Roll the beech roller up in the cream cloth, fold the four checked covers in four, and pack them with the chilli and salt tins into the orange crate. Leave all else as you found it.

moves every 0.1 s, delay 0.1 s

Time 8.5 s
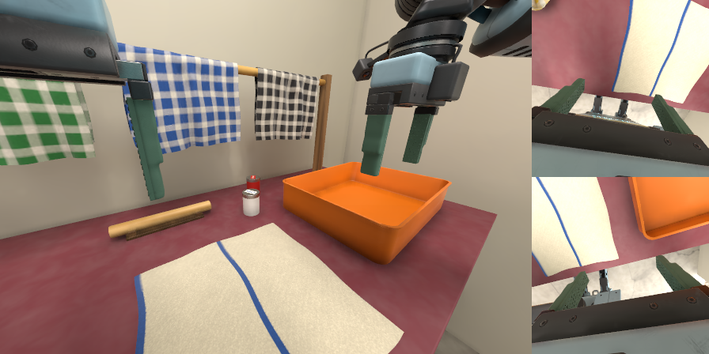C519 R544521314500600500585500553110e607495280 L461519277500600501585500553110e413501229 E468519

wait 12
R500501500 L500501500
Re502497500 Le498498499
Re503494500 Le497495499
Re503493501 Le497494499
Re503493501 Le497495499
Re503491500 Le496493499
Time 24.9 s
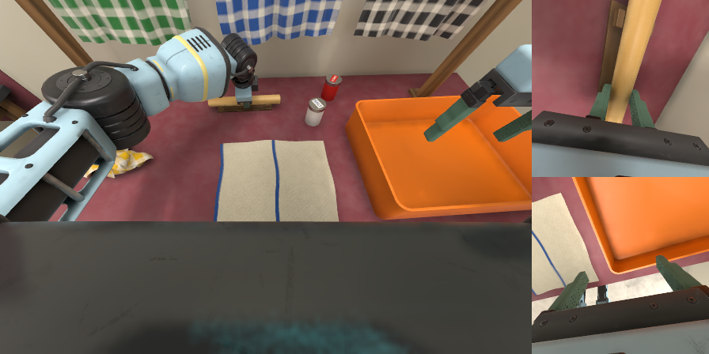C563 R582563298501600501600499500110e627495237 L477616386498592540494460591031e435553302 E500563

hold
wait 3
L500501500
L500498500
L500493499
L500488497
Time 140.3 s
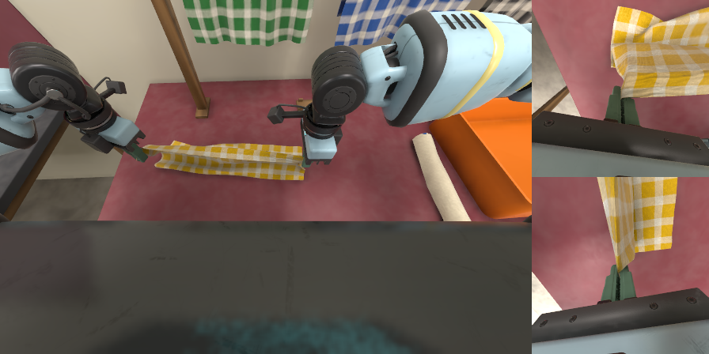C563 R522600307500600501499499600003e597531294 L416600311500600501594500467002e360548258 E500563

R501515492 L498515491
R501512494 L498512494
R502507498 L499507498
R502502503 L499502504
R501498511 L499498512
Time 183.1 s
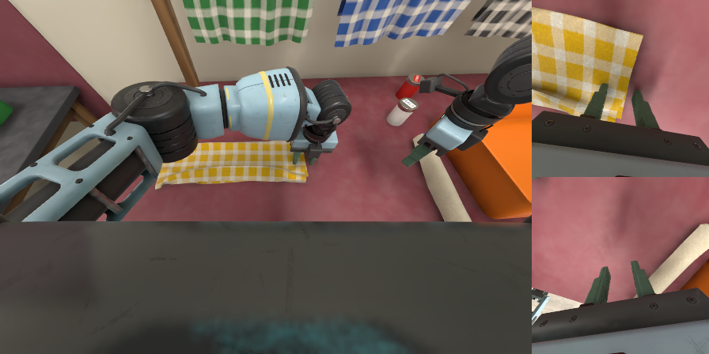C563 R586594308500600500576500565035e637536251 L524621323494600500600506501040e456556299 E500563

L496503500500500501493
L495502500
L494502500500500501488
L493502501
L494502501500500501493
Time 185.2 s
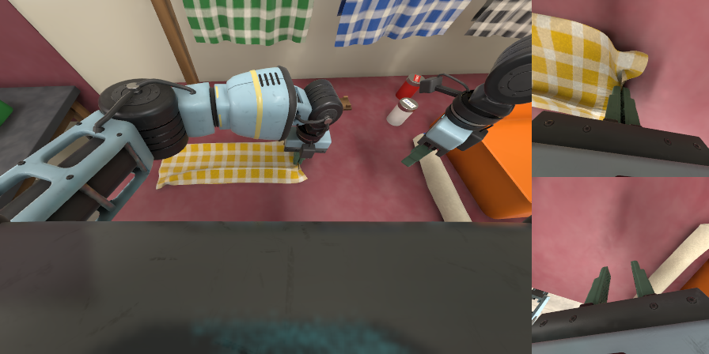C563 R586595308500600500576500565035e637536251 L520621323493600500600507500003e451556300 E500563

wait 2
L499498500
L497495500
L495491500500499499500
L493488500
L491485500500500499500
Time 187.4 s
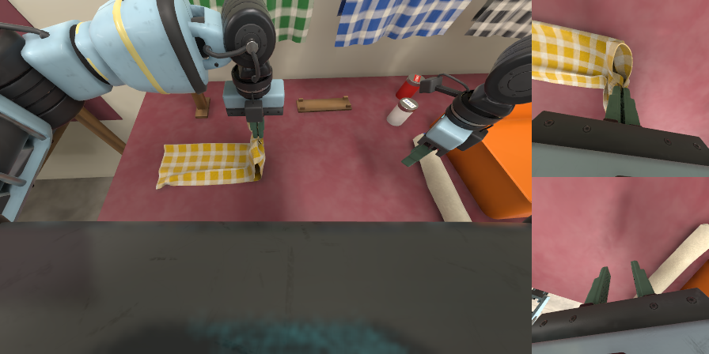C563 R586595308500600500576500565035e637536250 L489587322503600501600497500003e412540300 E500563

L483485500
L488490500
L494494500
hold
hold
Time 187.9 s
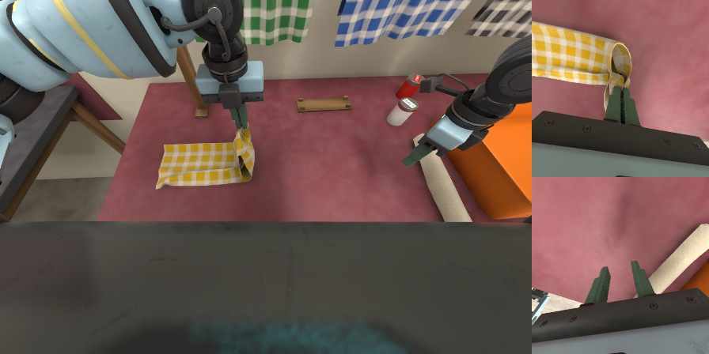C563 R586594308500600500576500565035e637536250 L482581322505600500600495501003e407537298 E500563

L501501500500500499500
hold
L500500500
hold
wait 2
L494495500
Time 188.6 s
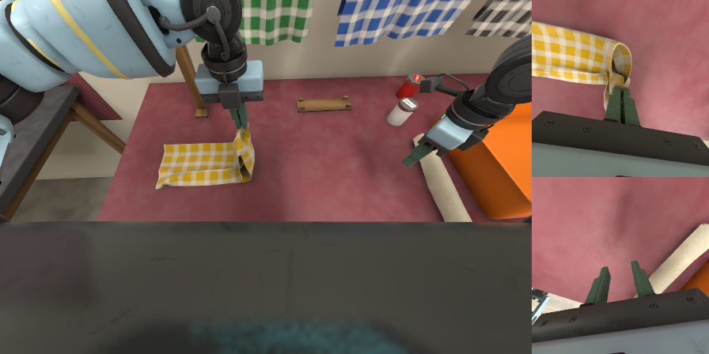C563 R586594308500600500576500565035e637536250 L482581322506600500600494500003e407537298 E500563

L488490500500500498500
L482486500500499497500
L477486500500499496500
L475487500500500496500
L475490500500500496500
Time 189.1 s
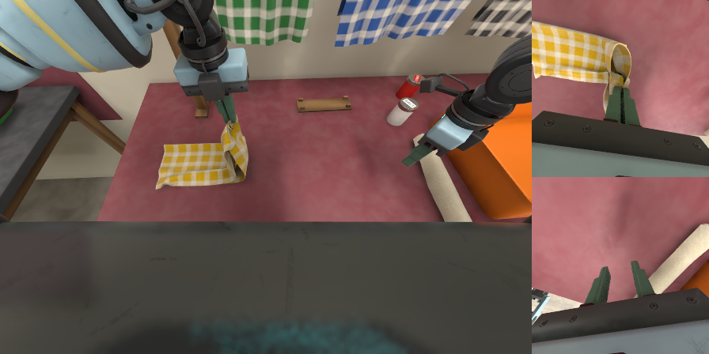C563 R586594308500600500576500565035e637536250 L475576322509600501600491501003e399536295 E500563

L476495500500500496500
L475499500499500496500
L474503500499500496500
L473505500500500496500
L473508500500500496500e475505481
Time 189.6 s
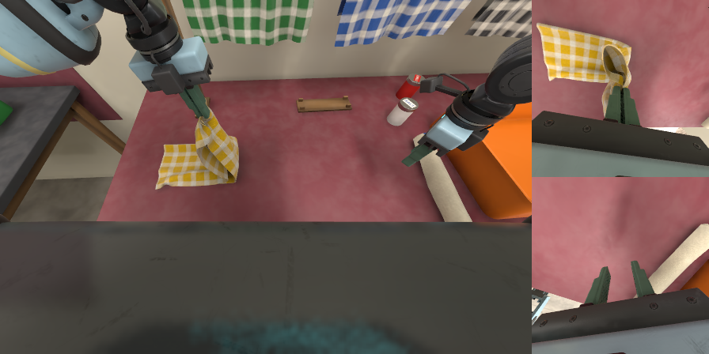C563 R586594308500600500576500565035e637536250 L460574322518598500598482501003e383539285 E500563

Re501497500 L474510500500500496500
L475511500500500496500
L476512500500500496500
L477515500500500495500
L478516500500500495500
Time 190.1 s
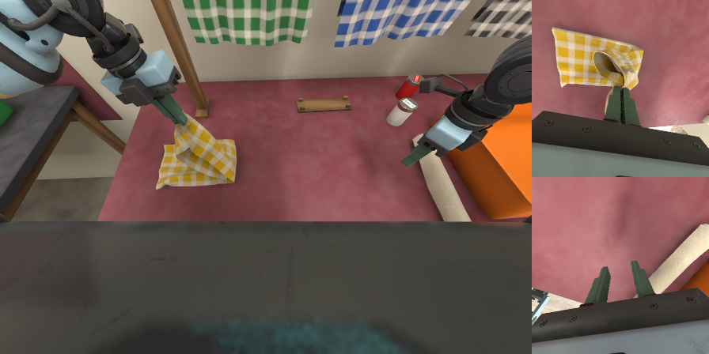C563 R586595308500600500576500565035e637535251 L447579322525597500597475501003e373542277 E500563

L479518500500500495500
L479519500500500495500
L480520500500500495500
L482520500500500495500
L484519500500500495500
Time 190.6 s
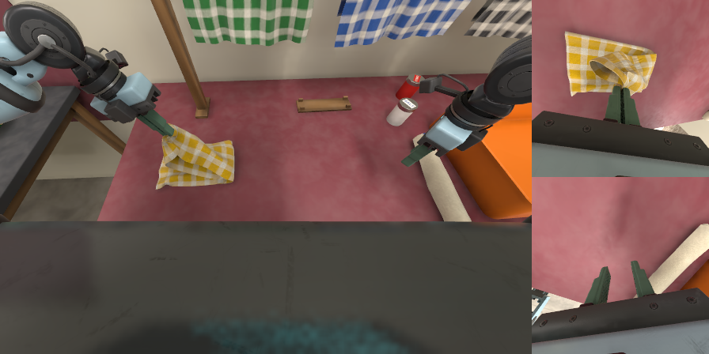C563 R586595308500600500576500565035e637535251 L436589322534594501594466500003e365547266 E500563

L485519500500500496500
L486519500500500496500
L487519500500500496500
L488518499500500496500
L488518499500499496500
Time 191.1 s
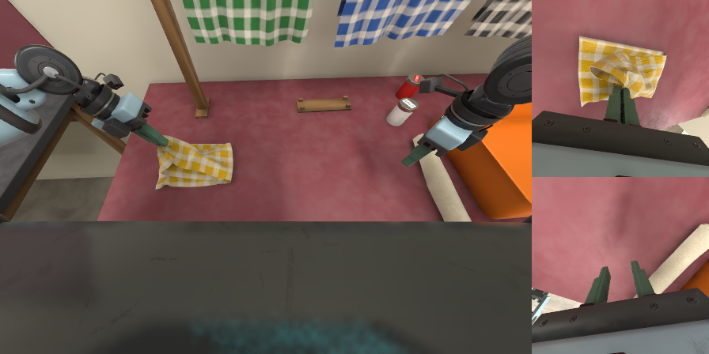C563 R586595308500600500576500565035e637535251 L428600322541591501591459500003e361551259 E500563

L490518499500499496500
L491517500500500496500
L492516500500500496500
L493515500500500496500
L494513500500500497500
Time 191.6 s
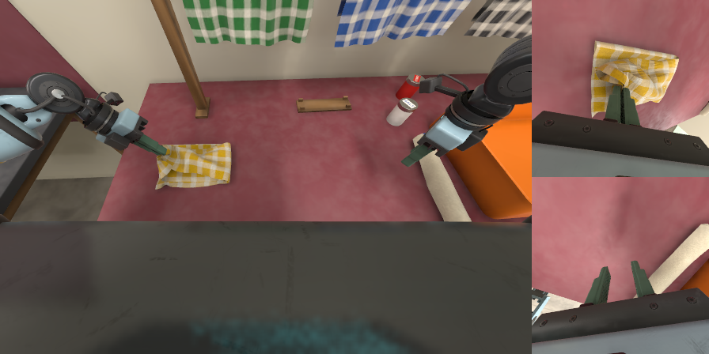C563 R586595308500600500576500565035e637535251 L422609322548588501588452501003e359554254 E500563

L495512500500500498500
L496512499500500498500
L496511500500500498500
L497508500500500498500
L499505500
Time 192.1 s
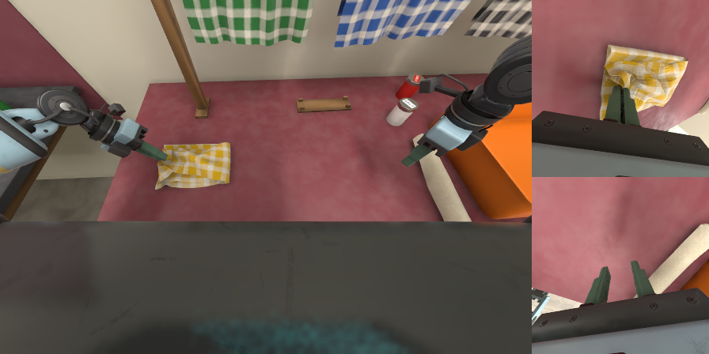C563 R586595308500600500576500565035e637535251 L419616322552585501585448501003e359556253 E500563

hold
L500501500
hold
hold
L497500500500500498500
L495500500500500496517
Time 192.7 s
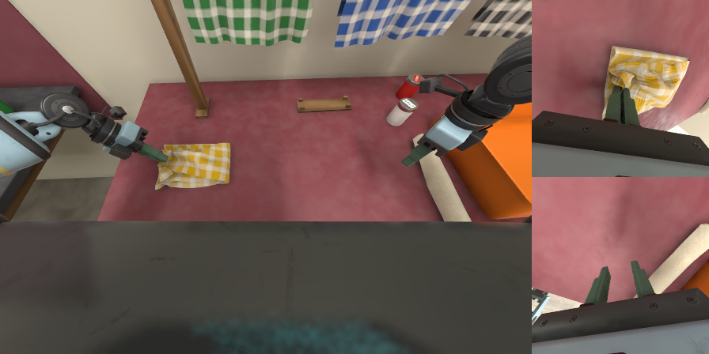C563 R586595308500600500576500565035e637535251 L419617322553585501585447500003e359557252 E500563

hold
L498500500
hold
hold
hold
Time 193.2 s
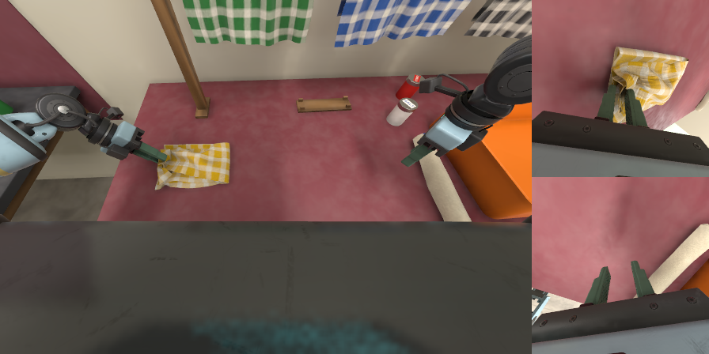C563 R586595308500600500576500565035e637535251 L418617322556583501583444500020e358557251 E500563

hold
L498500500
L496499500500500500503
L493496500500500501500
L491493500500500502500
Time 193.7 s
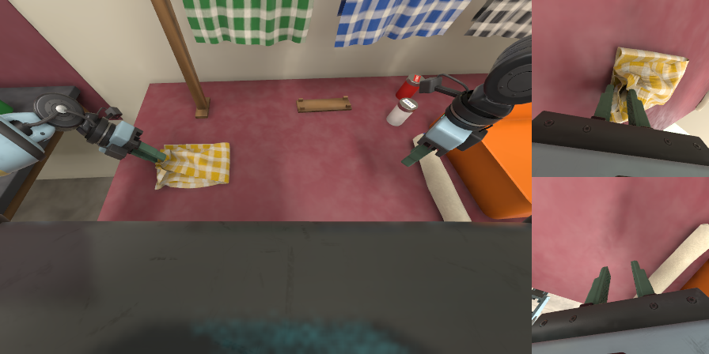C563 R586595308500600500576500565035e637535251 L416617321556583501583444500023e358557251 E500563

L490490500500500503500
L490489500500500505504
L488486499500500509500
L487482498500500513500
L488478496500500515500e498487500
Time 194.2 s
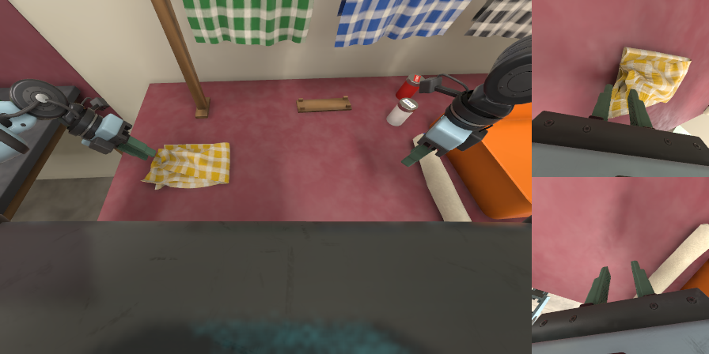C563 R586595308500600500576500565035e637535251 L410610321543590501590457501027e357553250 E500563

L489476495500500515503e498486500
L490478496500500512500
L493484497500500508500
L496492498
L499498499499500501500
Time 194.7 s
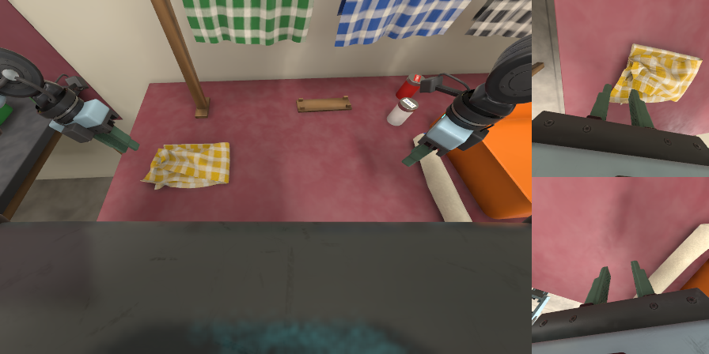C563 R586594308500600500576500565035e637535250 L406600319526596501596474501030e356548250 E500563

hold
hold
L501500501500497501503
L503500501499493501508
L505500501498488502500
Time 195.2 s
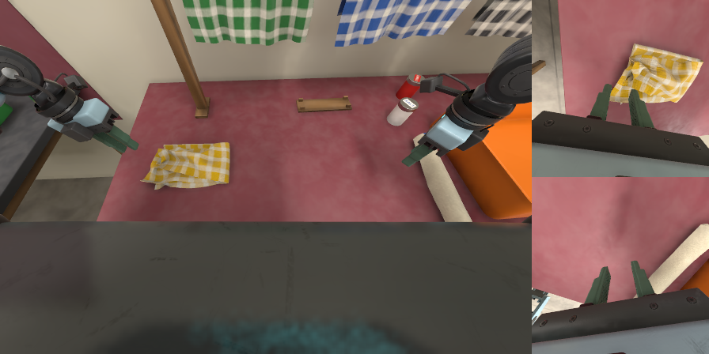C563 R586594308500600500576500565035e637535250 L406600319525597501597475506038e357548250 E500563

L506501501498485503505
L507501501498484503500
L507501500498484503505
L507502500498485503500
L507502501498485503505
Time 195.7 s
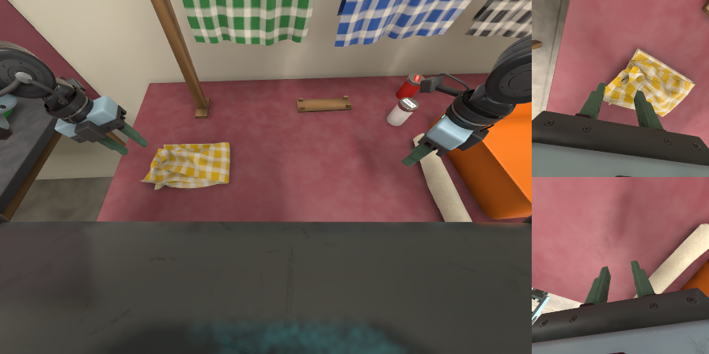C563 R586594308500600500576500565035e637535250 L409600319520598504593480532048e357548252 E500563

L507502501498484503500
L507503500498484503505
L507503500498484503500
L507503500498484503505
L507503500498484503500
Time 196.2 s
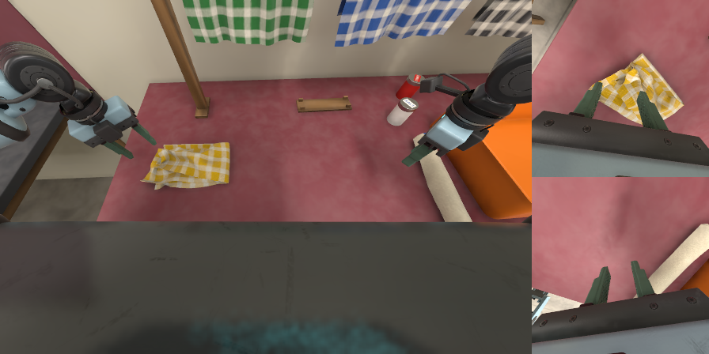C563 R586594308500600500576500565035e637535250 L413601320513599505580487559063e359549256 E500563

L507504500498484503505e504498508
L507504501498485503500
L508503501498485502505
L507504500498484502500
L507505499498484503505
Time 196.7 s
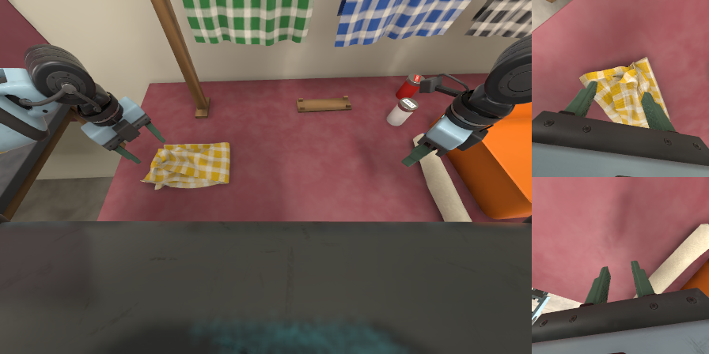C563 R586595308500600500576500565035e637535250 L417604320506600503557494582073e362550261 E500563

L507505499498484503500
L508505500498484503503
L508505500498484503500
L508506500498485502500
L508508499499484501500
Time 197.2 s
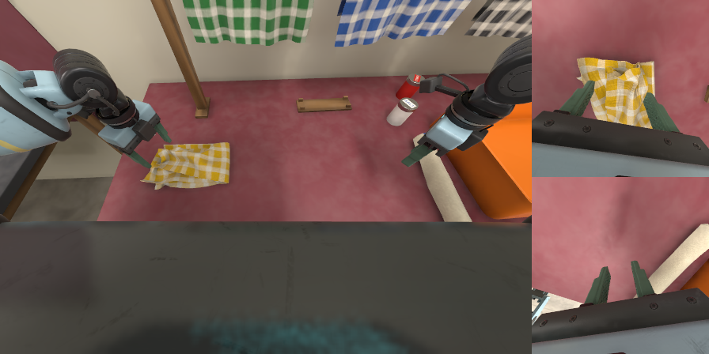C563 R586595308500600500576500565035e637535250 L421606320501600501534499594081e365551266 E500563

L509510499500484500503
L509512500500484500500
L509513501500485500500
L507511500500488500500
L505508500500491500500
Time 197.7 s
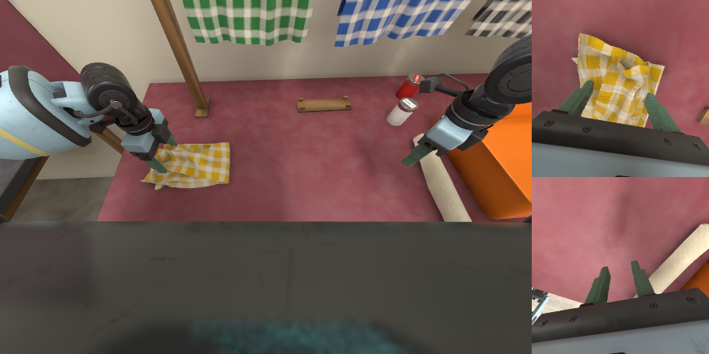C563 R586594308500600500576500565035e637535250 L426612320500600500505500600084e368554269 E500563

L502506500
L501507500
L500508500
L500510500e500500500
L500511500
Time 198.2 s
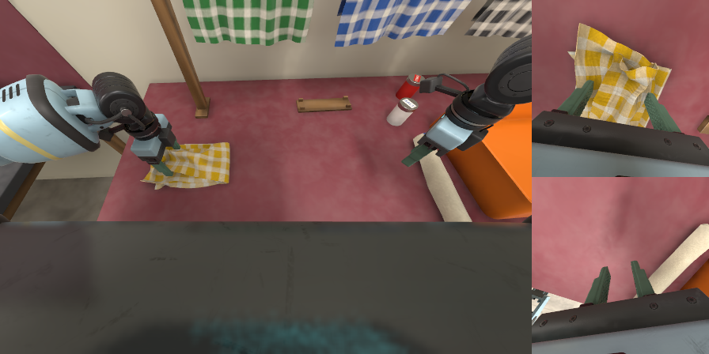C563 R586594308500600500576500565035e637535250 L426617320500600500499500600084e369556269 E500563

L500511500
L500509499
L500506500
L500504500
hold
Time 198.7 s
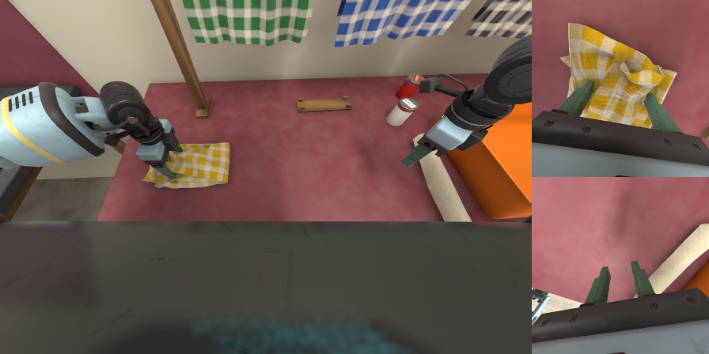C563 R586595308500600500576500565035e637535251 L427620320500600501499499600084e369557270 E500563

hold
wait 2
L496502499
L493502499
L488502499
L485502500
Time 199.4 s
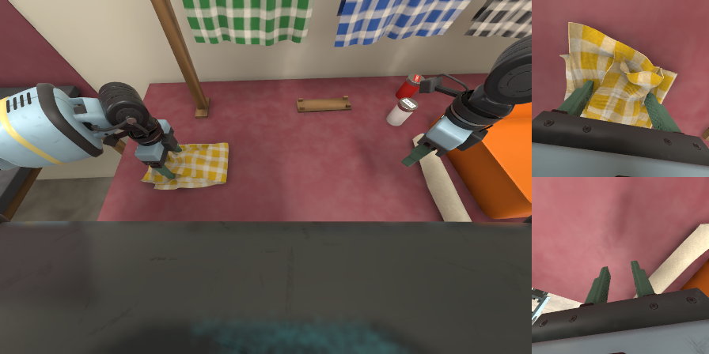C563 R586595308500600500576500565035e637535251 L425621320500600501500499600084e368557269 E500563

L484502500
L484502499
L484502499
L484502499
L484502499
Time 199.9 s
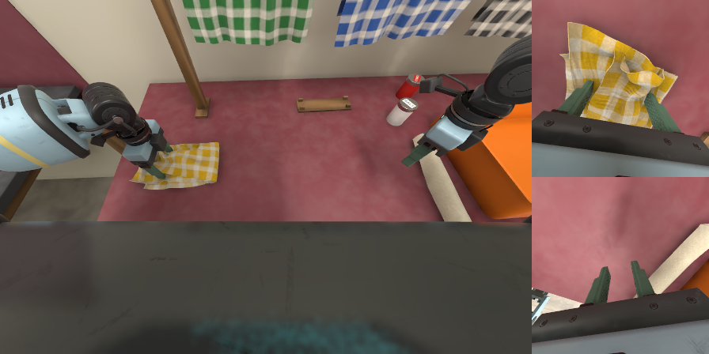C563 R586595308500600500576500565035e637535251 L418621320500600501500499600084e365556264 E500563

L484502499
L484502500
L484502500
L487502500
L491502499
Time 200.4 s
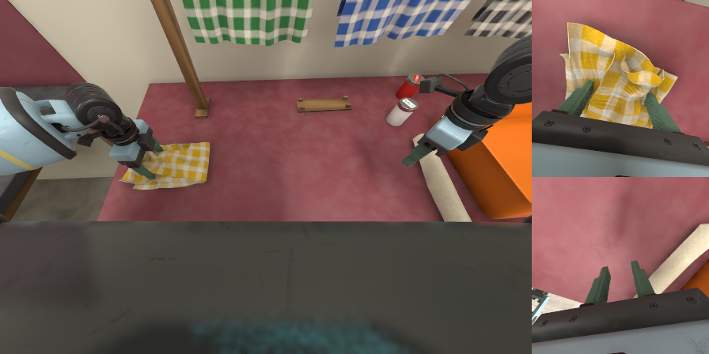C563 R586595308500600500576500565035e637535251 L410621320500600501500499600084e362555260 E500563

L495501499
L497498500
L498494500
L499489500
L500485500
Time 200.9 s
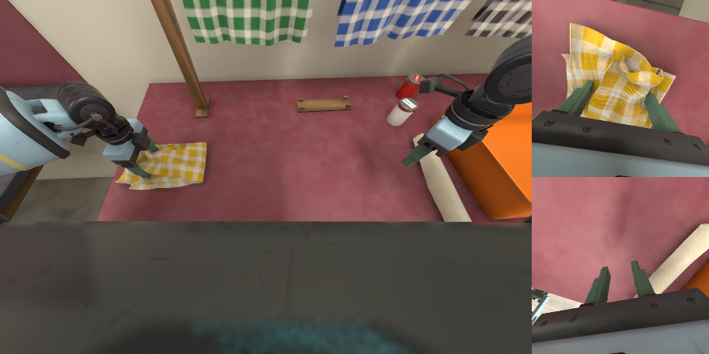C563 R586595308500600500576500565035e637535250 L408620320500600500499500600084e361554259 E500563

L501483500500500500495
L501481500502500500500
L502478501504500500492
L506474500505500500500
L510471499505499500493
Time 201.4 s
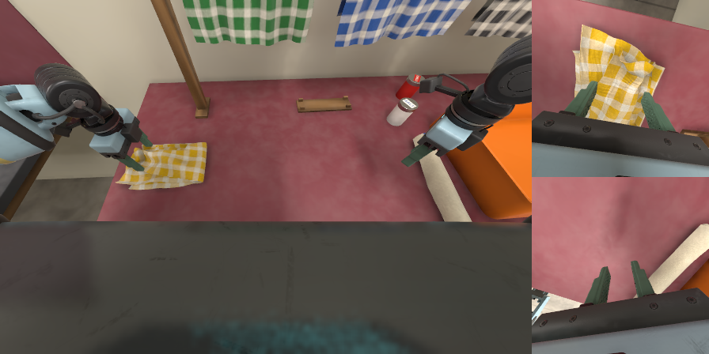C563 R586595308500600500576500565035e637535250 L408610320500600503500497600071e360551258 E500563

L513467499505500500500e499488501
L514465499505500500496e500487503
L513470499505500500500
L510479499503500500500
L505489500
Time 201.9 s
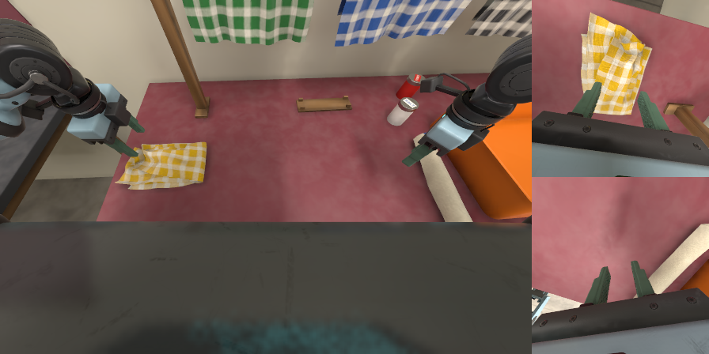C563 R586594308500600500576500565035e637535250 L415592319500599513499487599060e360546258 E500563

hold
hold
hold
hold
R500498500 L500498500
R500491500e500500499 L500491501501500500500e501500499
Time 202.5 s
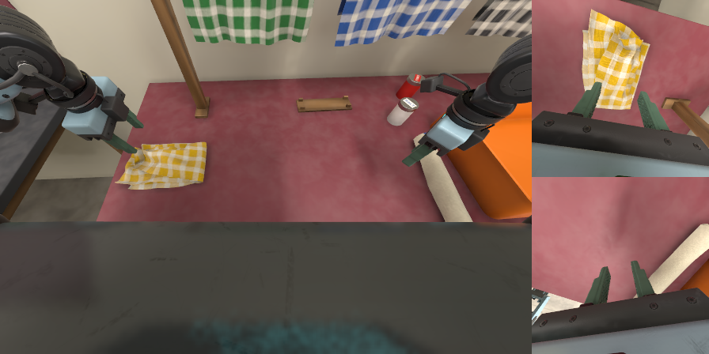C563 R586594308500600500576500565035e637535250 L416590319500599514499486599060e360545259 E500563

R500482501501500500500e500498499 L500482501e502496498
R500476501e499492498 L500475501501500500500e503489498
R500472500501500500500e498489498 L500472500501500500500e503486498
R500471501e498487498 L500471500e504484498
R500474500e497485498 L500474500e504482497
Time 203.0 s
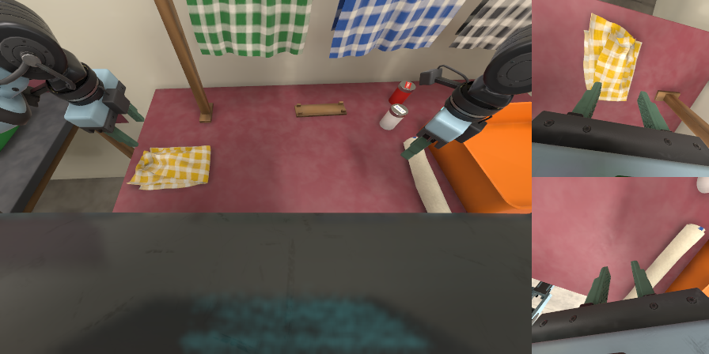C563 R586593313500600502576499565035e637543254 L416588324500599516499484599060e362552263 E500563

R499475500501500500500e497484498 L500475500500500500500e504480497
R499478500e497485497 L500478500e504481496
R500480500e496486498 L500480499e505482495
R500481500e495486497 L500481500e505482495
R500485500499500500500e494490497 L500486500e506485495
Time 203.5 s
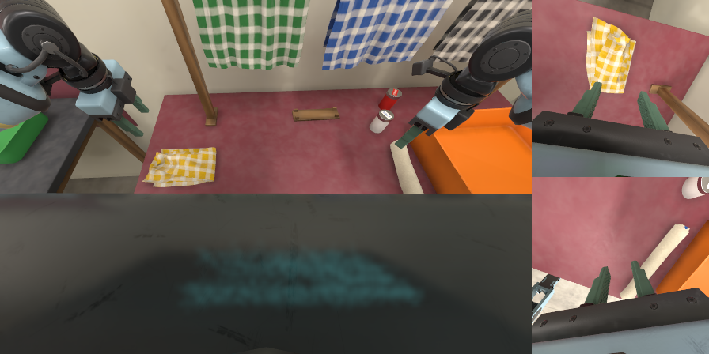C563 R586594322500600503576498565035e635550262 L416589333500599517499483599060e364556270 E500563

R500493500498500500500e492494498 L500493499499500500500e507488494
R500501500498500500500e493501498 L500501500498500500500e506495496
Re497505499 L500505500
R500504499
hold
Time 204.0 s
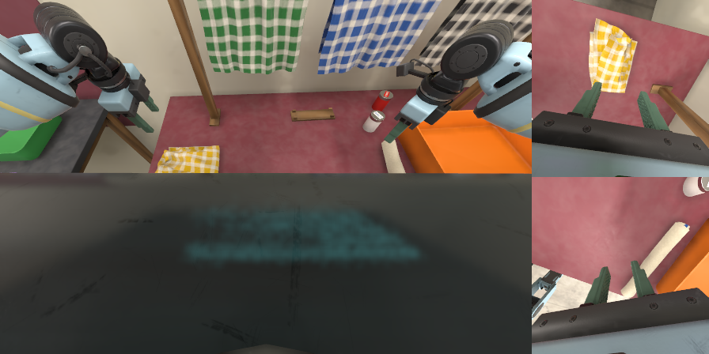C563 R586601329500600499576500565035e632556269 L416597340500599514499486599060e367559276 E500563

hold
E500498
E500484
E500459
E500435
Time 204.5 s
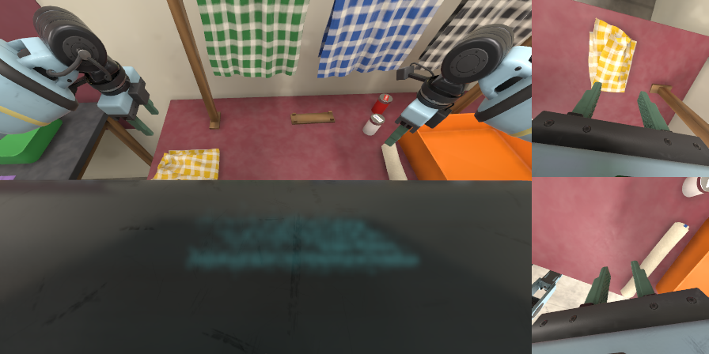C561 R586601329500600500576500565035e632556268 L416596340500599514499486599060e367560275 E500561

E500429
E500447
hold
hold
hold
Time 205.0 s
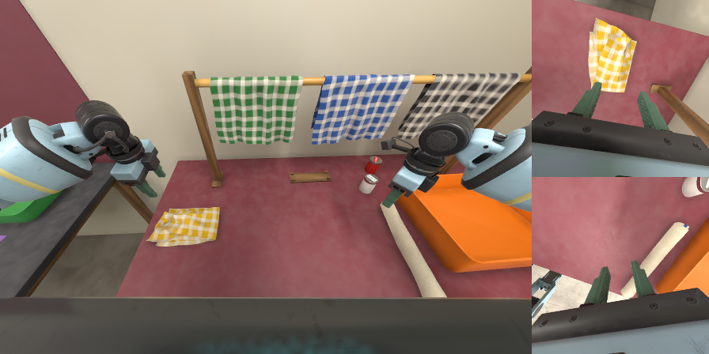C545 R586606326500600500576500565035e632562265 L416602337500599514499486599060e367565273 E500545

hold
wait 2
R495494505503498499503 L502495503502500500500
R490488510506496498500 L505489507505500500500
R485482515510494498500 L508484510508500500500
R482479519512493497500 L509481513510500500500
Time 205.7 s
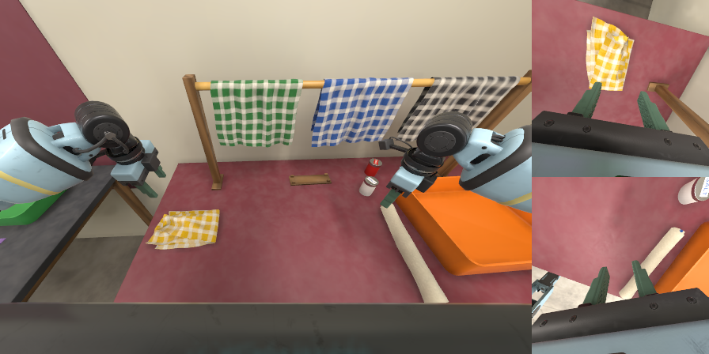C545 R583603329502600506573495568038e631561268 L417599339500598519499481598060e367565274 E500545

R479477520513492497500 L510479514511500500500
R479478520513492497500 L511479514511500500497
R480478520513492497500 L511480514511500500497
R480478521513492497503 L511480515511500500500
R479478521514492497500 L512480515511500500500
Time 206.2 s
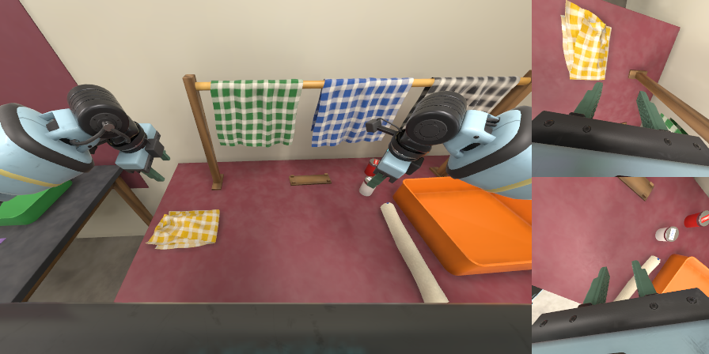C545 R574592338505596528563476574038e627560274 L423589346500593537500463593057e369563276 E500545

R479478520514492497500 L512480515511500500500
R479478519513492498500 L512480515511500500500
R479479520513492498503 L512481515511500500500
R479479520513492497500 L513482514511500500500
R478480520513492497500 L513482515511500500500
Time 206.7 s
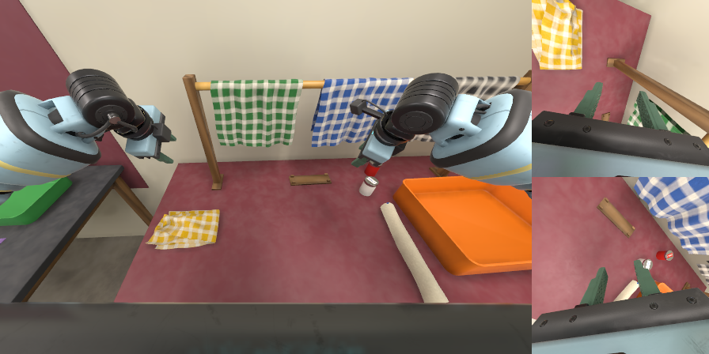C545 R563580349504586551550454573044e621558281 L429578354500584555499445584057e372562281 E500545

R478480520514492497500e490494511 L513481515511500500500
R478480520514493497500 L513482515511500500497
R479481519513493496500 L514482515512500500500
R479481519513494495503 L514482516513500500500
R479482519513495494500 L514482516513500500500
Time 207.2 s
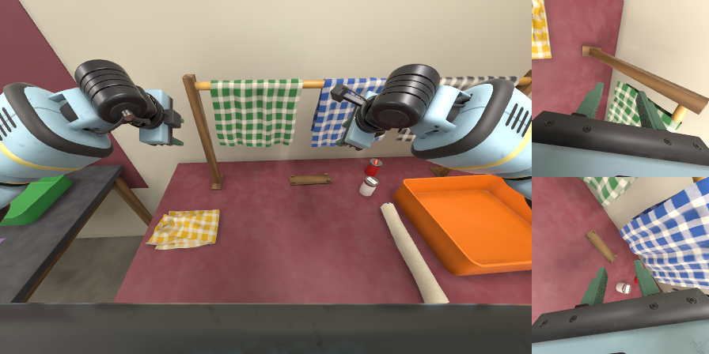C545 R550568361500569572535432564044e613555289 L437567363499569573500427569054e378561286 E500545

R479481519514496493500 L515482516513500500500
R479481519514496493500 L514483516513500500500
R479482519513496493500 L515484516514500500500
R479482519513496493500 L515483516514500500500
R478482519514496493500 L516483516513500499497
